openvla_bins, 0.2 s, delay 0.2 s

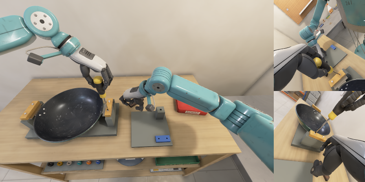R -23 78 529, 0 70 72, -90 -31 31, 23, tips 16 21 106, 17 73 108, 6 44 74. L -137 -23 416, 0 70 72, -100 -3 2, 23, tips 16 -26 125, 24 -64 125, 6 -63 125. Base. Head -3 46. Camera 576, 0 -70 -72

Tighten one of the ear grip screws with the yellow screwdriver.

128 128 128 128 128 128 61 128 128 128 128 128 128 128 128 128 128 128 128 128 76 76 20 128 127 128 128 129 127 128 129 127 128 128 128 128 128
